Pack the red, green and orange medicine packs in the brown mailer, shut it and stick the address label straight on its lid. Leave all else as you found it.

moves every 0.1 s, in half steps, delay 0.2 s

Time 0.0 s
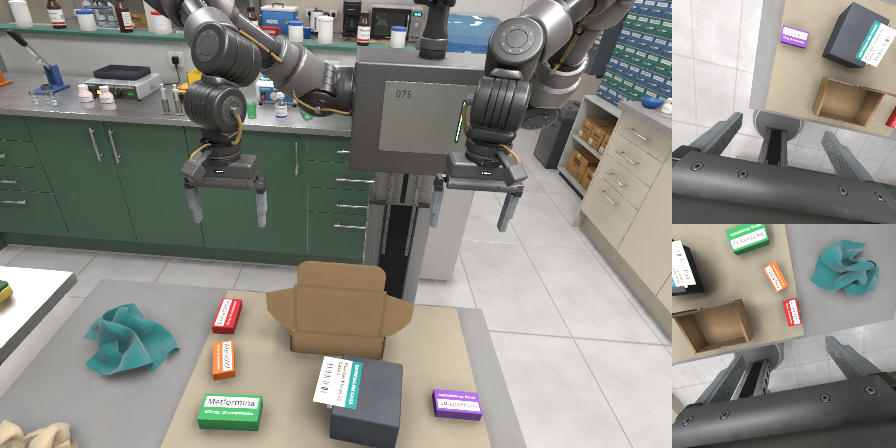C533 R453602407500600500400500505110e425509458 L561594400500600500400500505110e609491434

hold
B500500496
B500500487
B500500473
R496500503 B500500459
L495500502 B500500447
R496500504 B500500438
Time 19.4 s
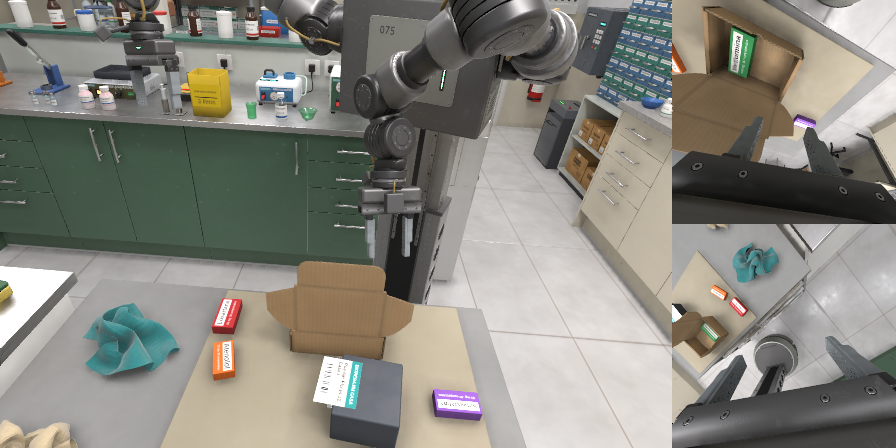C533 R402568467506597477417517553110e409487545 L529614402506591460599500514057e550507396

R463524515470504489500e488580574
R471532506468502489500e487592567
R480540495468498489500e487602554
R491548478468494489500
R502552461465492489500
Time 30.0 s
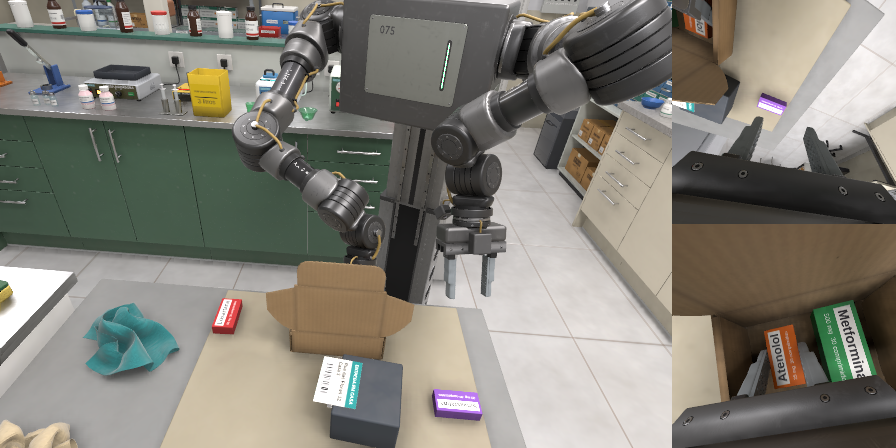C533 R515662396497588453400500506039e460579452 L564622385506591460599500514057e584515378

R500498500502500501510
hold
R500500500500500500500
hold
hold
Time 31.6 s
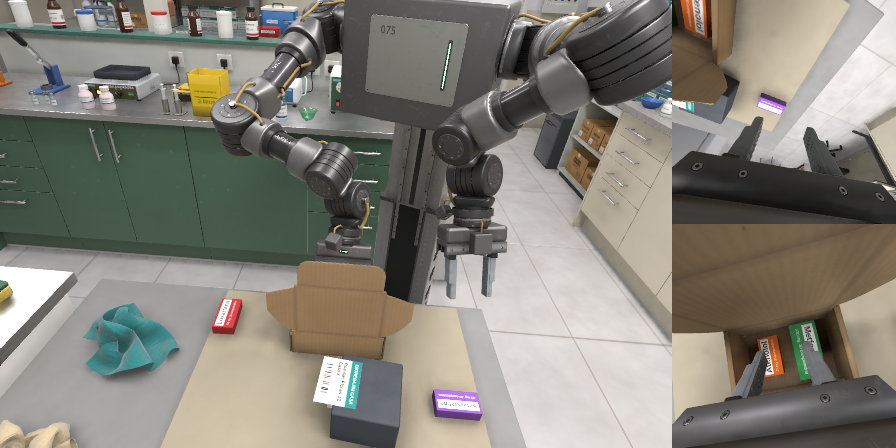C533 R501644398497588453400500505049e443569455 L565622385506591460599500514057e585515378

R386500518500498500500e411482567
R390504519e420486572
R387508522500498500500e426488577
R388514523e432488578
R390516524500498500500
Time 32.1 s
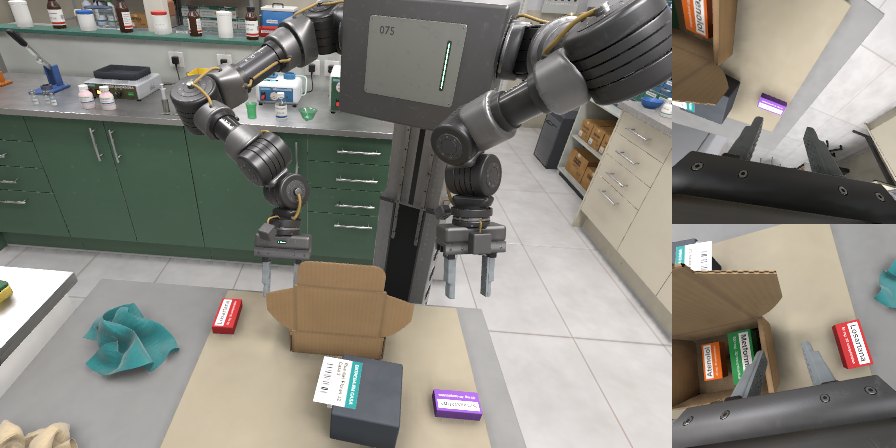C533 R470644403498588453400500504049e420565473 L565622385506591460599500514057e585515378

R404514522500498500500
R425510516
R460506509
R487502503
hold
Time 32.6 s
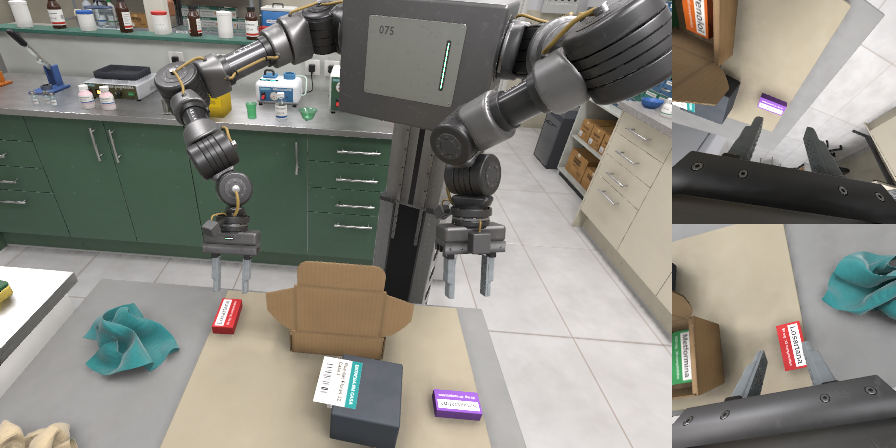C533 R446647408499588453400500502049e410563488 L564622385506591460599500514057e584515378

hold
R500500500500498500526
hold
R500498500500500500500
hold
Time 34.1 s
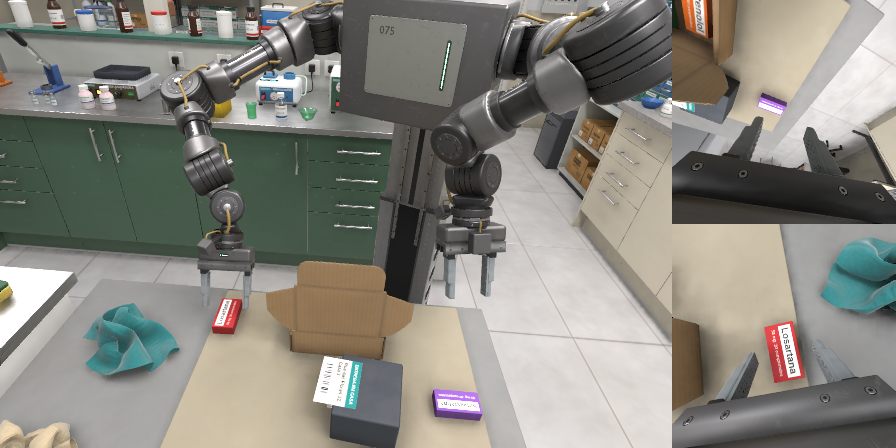C533 R445660405499589454400500501075e415570485 L564622385506591460599500514057e584515378

hold
hold
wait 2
R500498500500500500467
hold
hold
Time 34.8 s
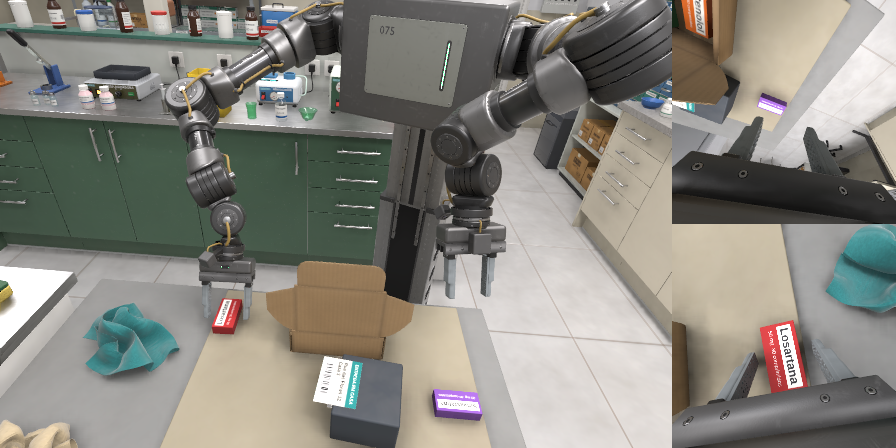C533 R445663405499588453400500501075e416572485 L564622385506591460599500514057e584515378

R500500500
hold
hold
hold
R500500500500500500497
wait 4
R502476505
R505452512
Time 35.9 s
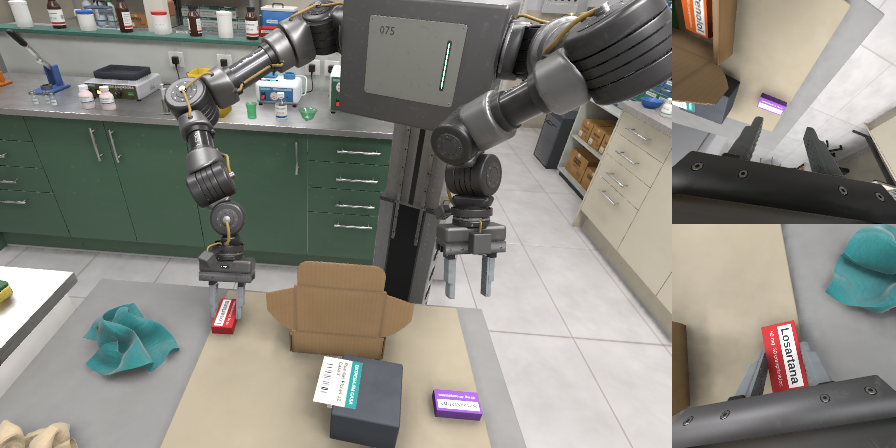C533 R445663405499588453400500501044e416572485 L564622385506591460599500514057e584515378

R526438511
R550440507
R574444499500502500500e514480462
R589454495e528486447
R597464490500502500500e539494439
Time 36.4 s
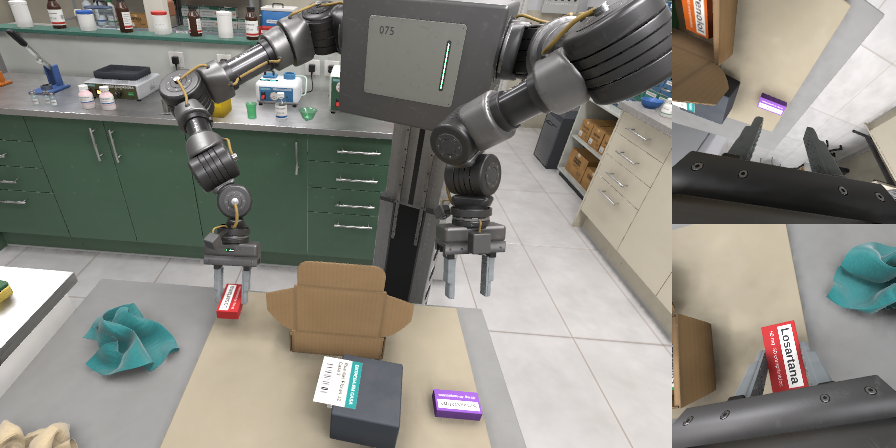C533 R452650407499588453400500502044e415566483 L564622386506591460599500514057e584515378

R599474484500502500500e552500432
R599482480
R600488478500502500500
R599496475
R597500475502502501500e584508434
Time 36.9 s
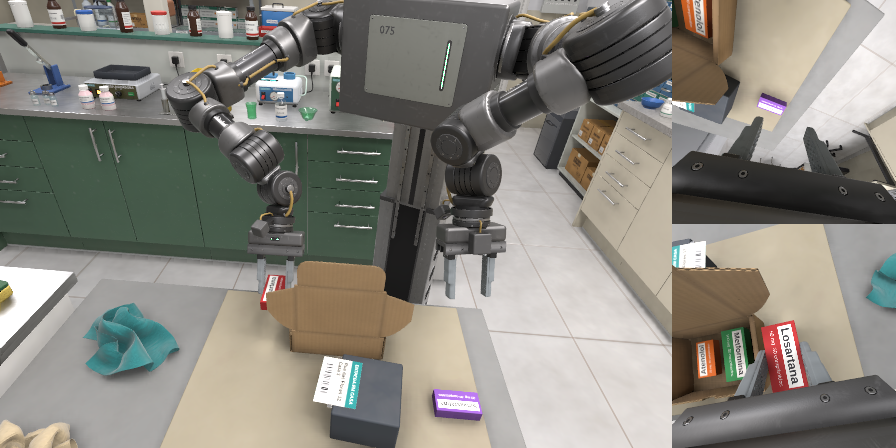C533 R478643403498588453400500504044e429566465 L564622385506591460599500514057e584515378

R586500475e577504444
R566500479500502500500e560502460
R536500491
R512500499
hold
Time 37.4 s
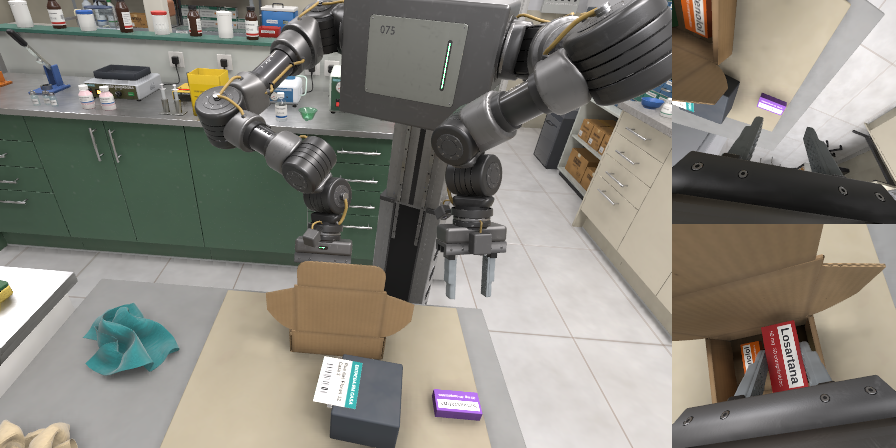C533 R500642396497588453400500505044e445568453 L565622385506591460599500514057e584515378

hold
R498520499
R498540499
R499546502
R499540502
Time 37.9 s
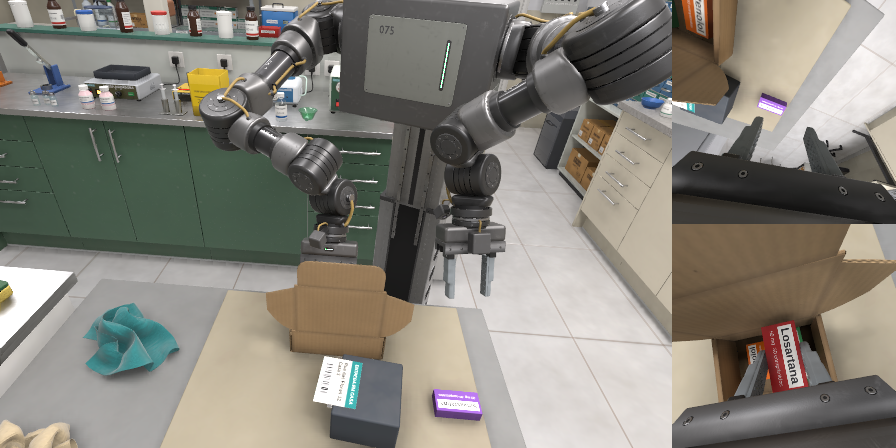C533 R500645396497588453400500506044e446571454 L564622385506591460599500514057e584515378

R499534502
R497526501
R500514500
hold
hold
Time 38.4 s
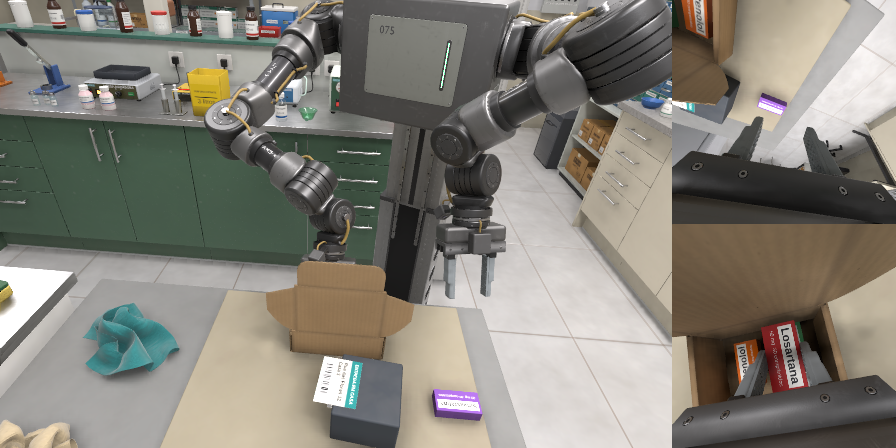C533 R499654396497588453400500506044e446575456 L564622385506591460599500514057e584515378

hold
R499500502500500500510 L495504497515484505487
L487510494530468512500e599520480
L484512488539458519500
R504496497 L485514486545454522500
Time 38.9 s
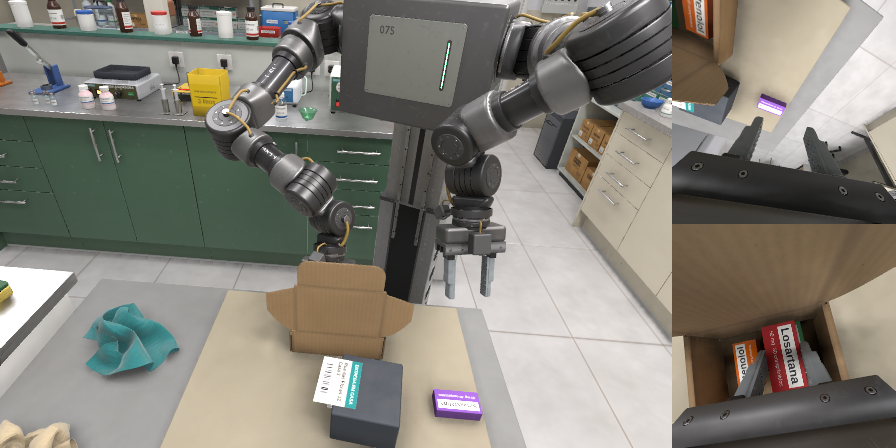C533 R499654397498588453400500506052e446575456 L563623385506594467598501522047e594517376

R503474499e498482490 L478512485546452525500
R497454501e493472488 L473510487543452526500
R486440506496500500500e479468497 L473508487541452529500
R472442515491500500500 L471508486538452532500
R456462530488500501500 L472508484533454537500
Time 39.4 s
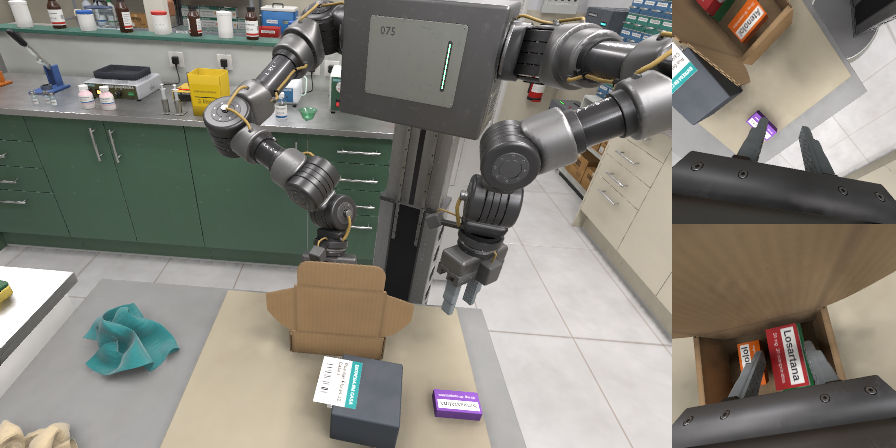C533 R499648397498588453400500505054e444571455 L558626381492599506579503561044e617525375

R440486544486500502500 L471506481531452542500
R441500547488500501500 L470504479525452544500
R453502541491500500500e446502551 L469504478523452545500
R473502522 L468504475519452547500
R490500506 L471504472518452549500
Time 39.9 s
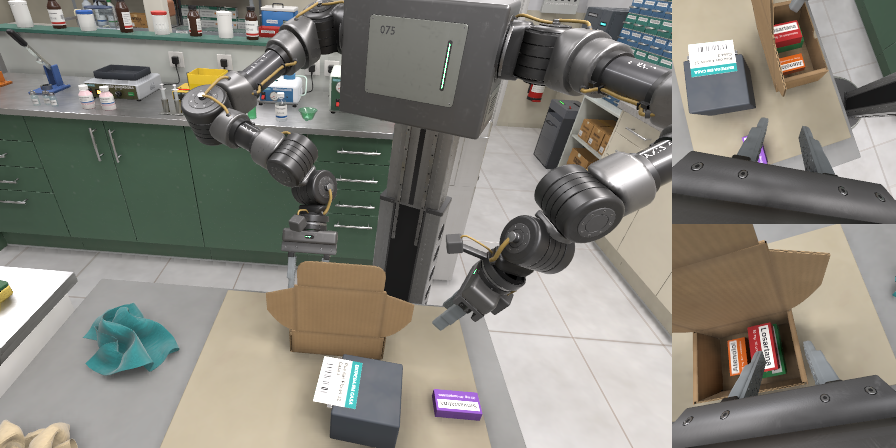C533 R487642406497583444400500505054e428570467 L550628376452585521545504589044e638539380

L477502471515456546500
L483500476511462537500
L488500488506476523500
Le504508504
hold
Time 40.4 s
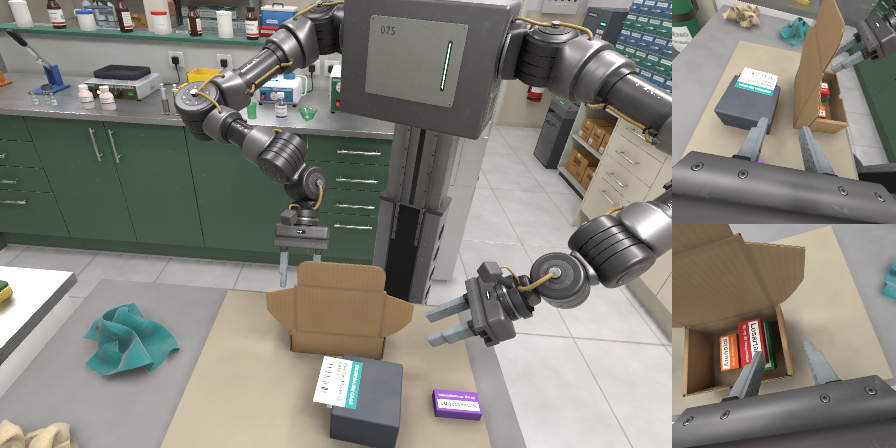C533 R485642407497582443400500505054e427570469 L544628369419559506507500600044e650553387

hold
R500518500500500500478 L499500502
R500534500
R499542502
R499538502
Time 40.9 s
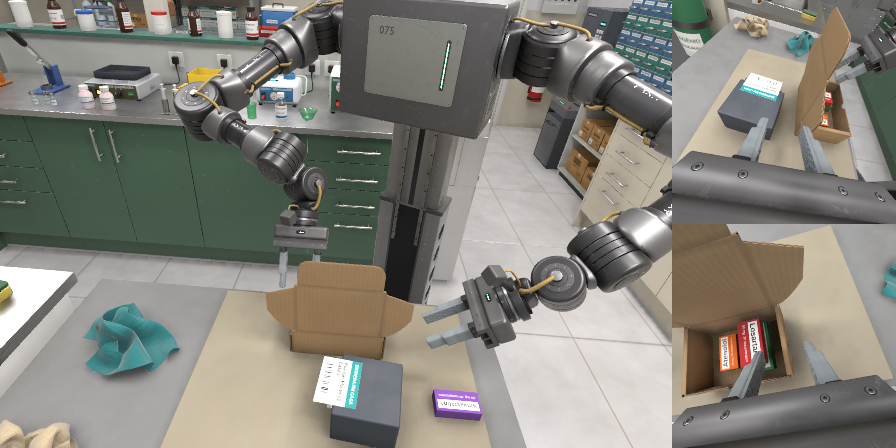C533 R485644407497582443400500505050e427572470 L544628369418557505506500600044e649553387

R500536500
R500532500e504512506
R500520500e502504501
R500506500
L500500500
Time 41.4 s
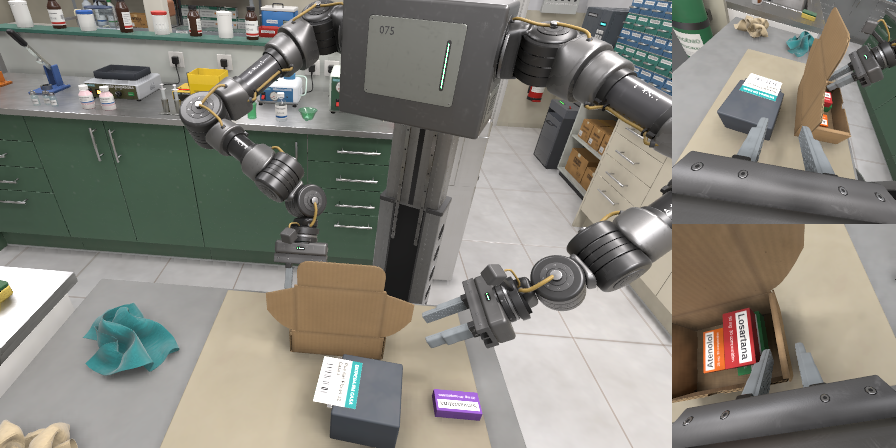C533 R484654407497582443400500505032e428576472 L543628369418557505506500600044e649553387

hold
R500500500498500499476
hold
hold
hold
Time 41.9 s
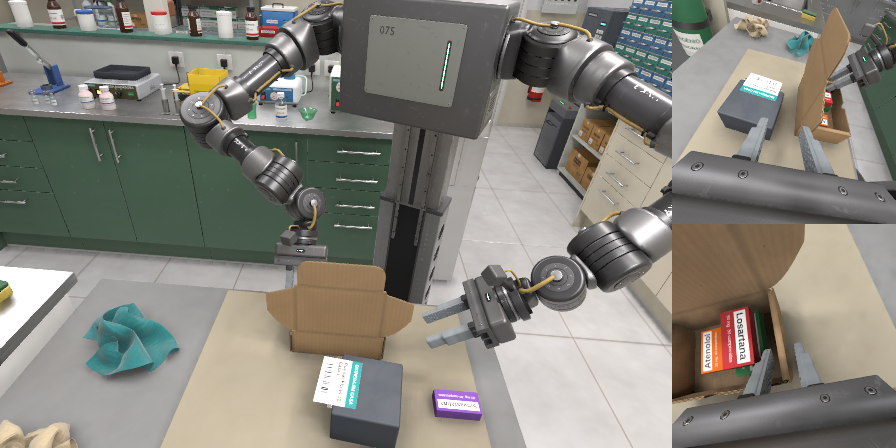C533 R484654407497582442400500505015e428576472 L544628369418557505506500600044e649553387

L497502501
L488510505
R500498500500500500497 L477518511
L471522517
L475522523
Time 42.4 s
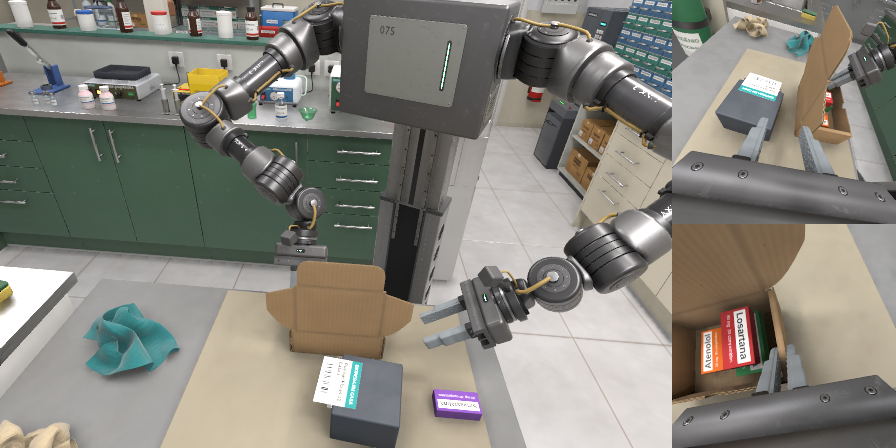C533 R484654407497582442400500505009e427576473 L541630371418557505506500600044e647555386

L484512537
L494504548
R501500503 L488500552
L476500548
R502498501500502500500 L460498540500500500500
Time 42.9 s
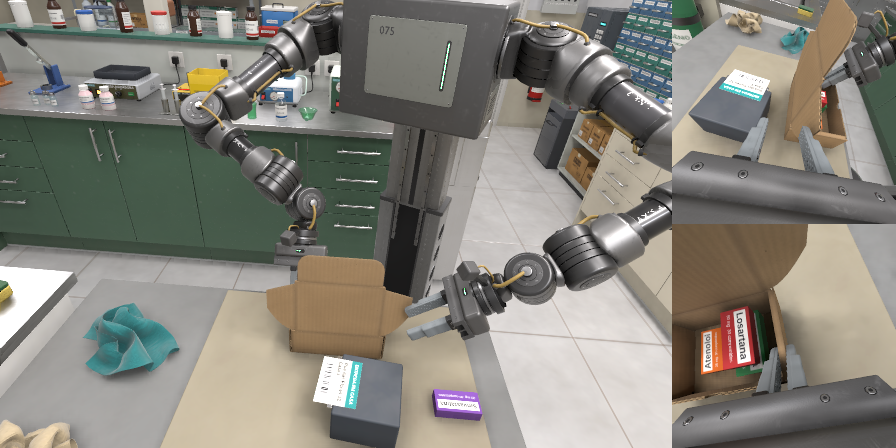C533 R484654407497582442400500505009e427576473 L537633380418557505506500600044e646558387

R501498498 L448498528e461508485
L444500515
R503500499 L443500503
L448500492
L455498482
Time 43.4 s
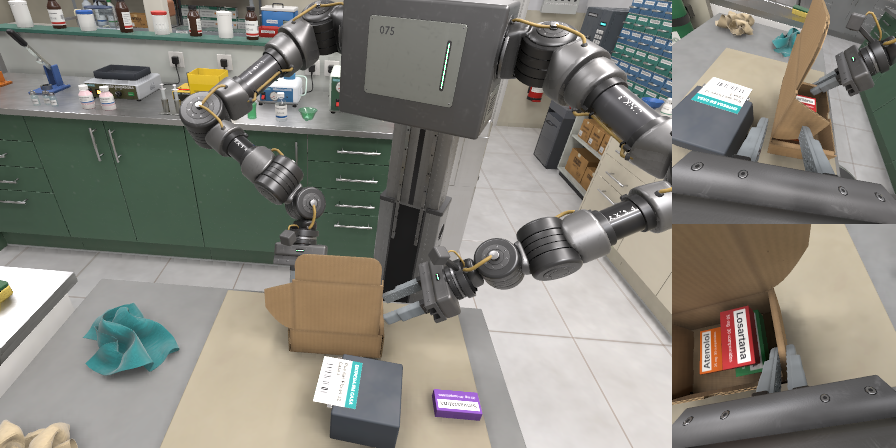C533 R484654407497582443400500506009e428576473 L525633386418557505506500600044e636561384

L472498484
hold
hold
hold
L500500500500500500462
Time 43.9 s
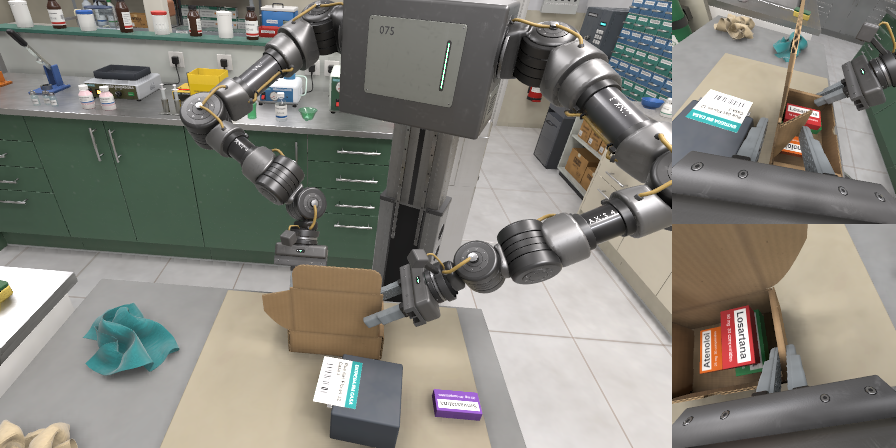C533 R484654407496582443400500507009e428576472 L519633384418557505506500600044e631562382

hold
hold
hold
hold
hold
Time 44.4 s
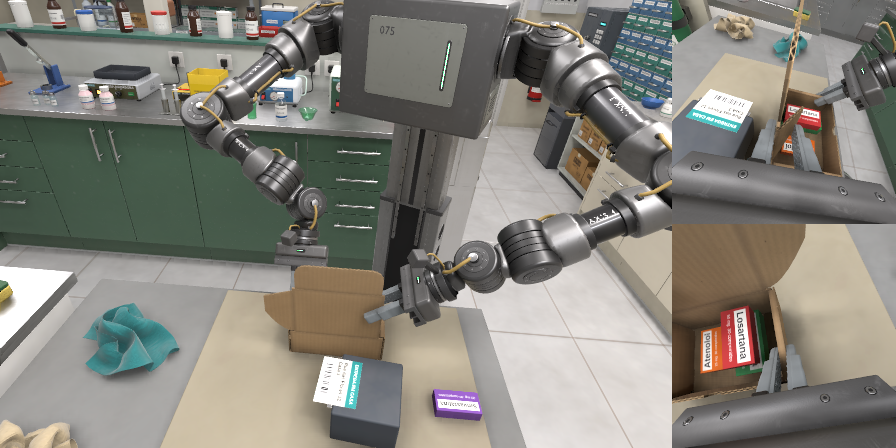C533 R485654407496582443400500506009e428576472 L519633384418557505506500600009e631562382

hold
hold
L500500500500498500497
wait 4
R500500500500500500511
hold
hold
hold
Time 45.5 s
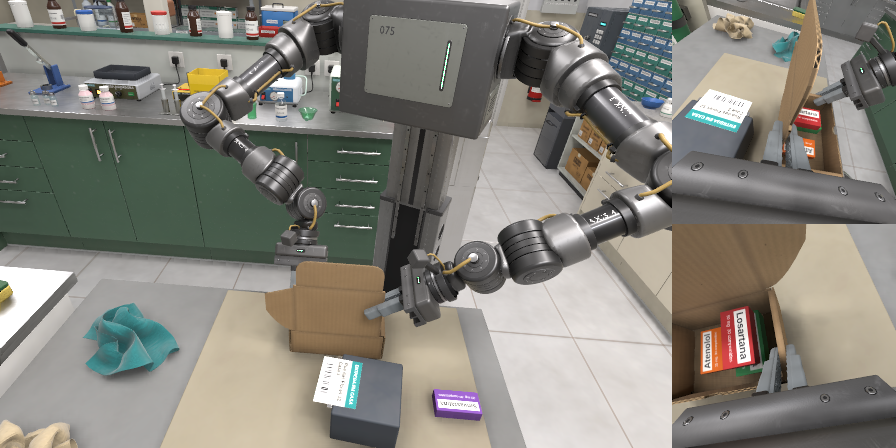C533 R484654407497582443400500506013e428576472 L519633384418557506506500600006e631562382

hold
hold
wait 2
R500486500
R500464500
R485448490498492499500
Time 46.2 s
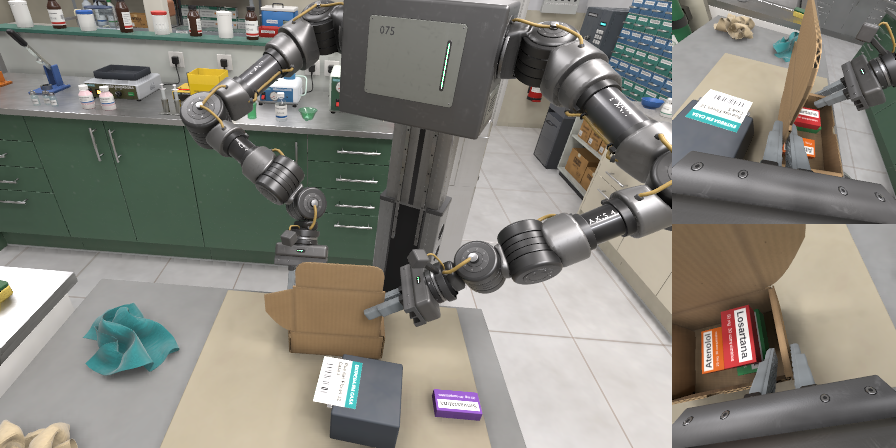C533 R484652407497582443400500506020e428576472 L519633384418557505506500600006e631562382

R459450475496476500500
R437458460494464499500
R425466449492456498500e441444542
R423472440490452497500e457452532
R428478429488450496500e474462516
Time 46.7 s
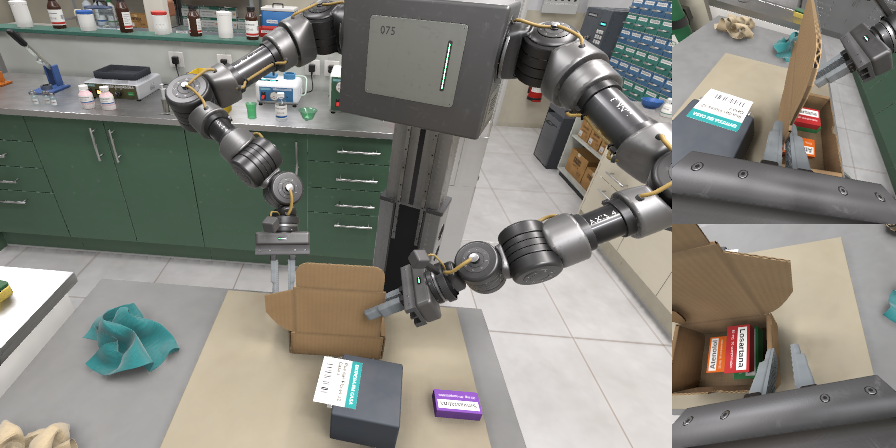C533 R471641398513579440402500479020e417565478 L519633384418557505506500600006e631562382

R452480421488450496500e500476487
R486478411489448495500e526480452
R518474409490450493500e546482429
R543474418492456494500
R554482444495468497500
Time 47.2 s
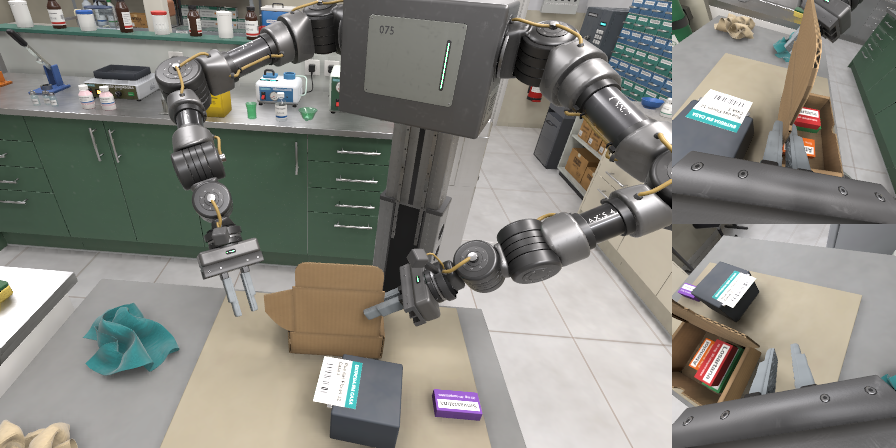C533 R465635376543572446422500438020e419558471 L519633384418557505506500600006e631562382

R557494475496484498500
R543502499
R520502505
hold
hold
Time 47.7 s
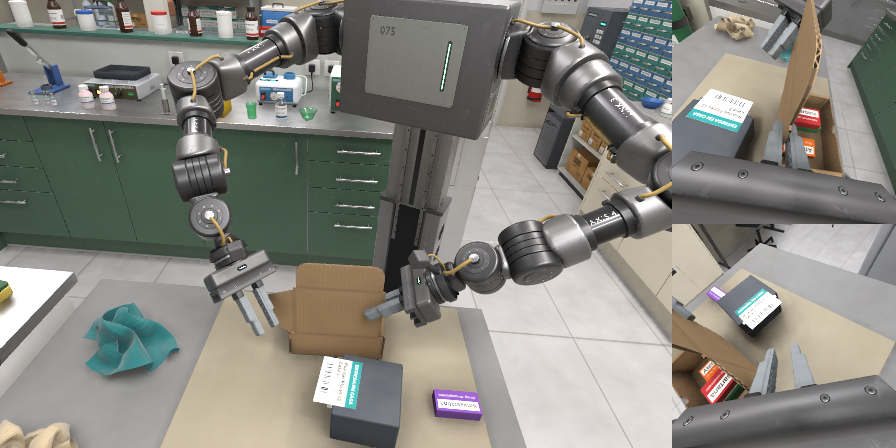C533 R476634371550570449429500430020e427558463 L519633384418557505506500600006e631562382

hold
R500500513500498500480
R497500530
R495500538502496501500
R497500538
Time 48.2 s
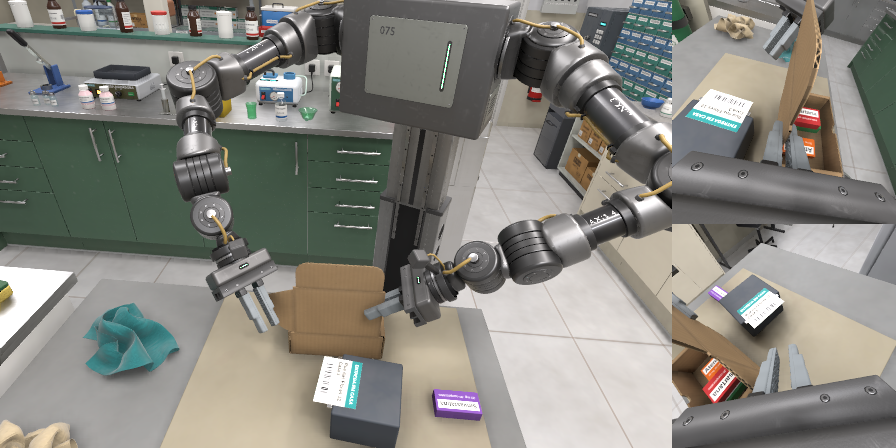C533 R475634375550570450430500429000e425558465 L519633384418557505506500600006e631562382

R497500537500498500500
R500502536500498500500 L500500500
R505500536
R508500538
R513500538e483496521
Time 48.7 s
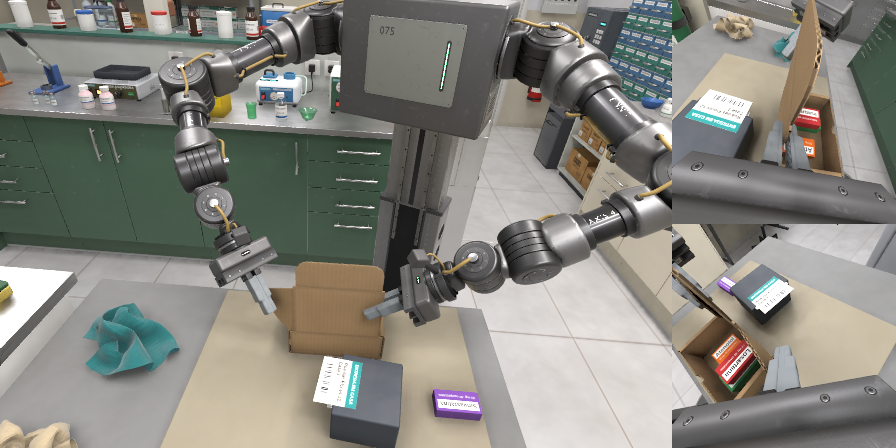C533 R475634384551571451431500428000e419558471 L519633384418557505506500600006e631562382

R516500535
R522500529
R526500524
R531500520
R532500516 L499498497498496499500
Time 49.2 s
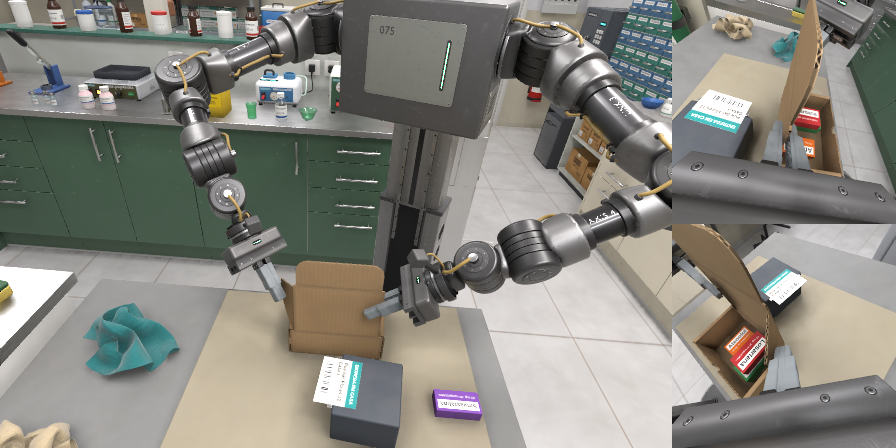C533 R480634392551571451431500428000e416558475 L519633384418557506507500600006e631562382

R522500513 L500498500492496498500
R510500512 L500500504485496499500
R503502513 L499502511477496502500
R502502514 L498504517470496501500
R501504516 L499506520462498499500
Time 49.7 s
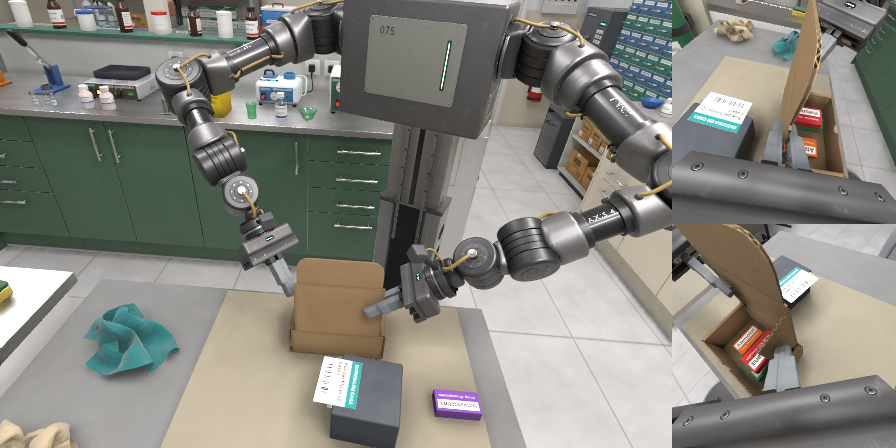C533 R484635395551571451431500428000e416559476 L519633385418557500506510599006e632563383

R502506519 L500508522458498499500
R500510522 L499510524455498500500e498540517
R500512522 L499512524454500502500e495548520
R499512520 L497514523454500502500
R499514520 L497516523455500500500
